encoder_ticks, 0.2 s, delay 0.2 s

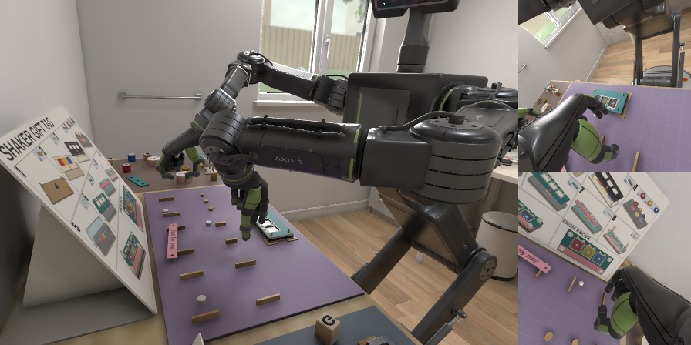R joints 110 39 -121 102 -118 59 -96, 563 -187 77, 1 -1 -100, 99 -15 1, 14, tips 17 26 106, 17 68 108, 6 43 74, -10 40 66, -21 39 60. L joints 84 27 -86 75 121 -85 -85, 463 70 58, 0 1 -100, 66 75 0, 59, tips 15 -10 124, 24 -84 125, 6 -84 125, -10 -40 66, -22 -40 59. Torso joints 336. Base. Camera 683 567 345, -40 -86 -31, -91 40 5
3300,2486,669,3208,703,2723,952,14,17,26,106,17,68,108,6,43,74,-10,40,66,-21,39,60,2998,2351,1065,2901,3423,1078,1082,59,15,-10,124,24,-84,125,6,-84,125,-10,-40,66,-22,-40,59,336,0,0,2048

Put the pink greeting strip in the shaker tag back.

3215,2255,708,3049,694,2755,1043,14,17,26,106,17,68,108,6,43,74,-10,40,66,-21,39,60,2996,2468,1067,2928,3378,1258,1324,59,15,-9,124,24,-83,125,6,-84,125,-10,-40,66,-22,-40,59,337,0,0,2048
